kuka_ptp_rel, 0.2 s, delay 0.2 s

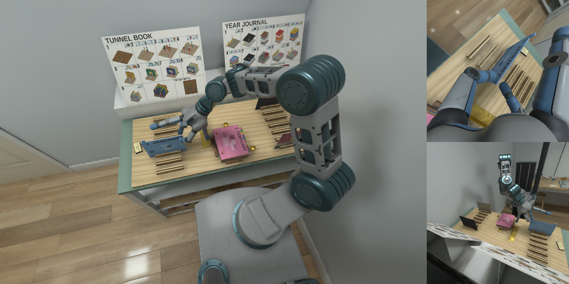R joints 73 -100 30 100 -38 29 49, 427 212 145, -4 58 -81, 100 6 0, 16, tips 0 -18 158, 124 0 138, 0 17 157, -124 0 138. Torso joints 580. Base. Head -10 58. Camera 9 152 737, 52 -9 -85, -17 -99 0

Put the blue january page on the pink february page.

PTP_REL {A1 -0.05, A2 -0.02, A3 0.09, A4 -0.02, A5 0.06, A6 -0.07, A7 0.00}
GRIP(10.3)
SET_thumb({thumb_x 0.0, thumb_y 6.0, thumb_z 0.0})
SET_middle({middle_x 0.0, middle_y -4.1, middle_z 1.0})
